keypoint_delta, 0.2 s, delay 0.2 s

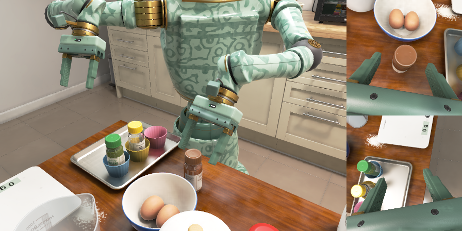R -261 258 651, -16 83 -54, -96 0 28, 66. L 45 372 494, -44 76 -48, -72 2 69, 80. Camera 470, -1 49 87, 100 3 0

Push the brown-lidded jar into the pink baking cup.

R500500500 L487523486529499473472501528
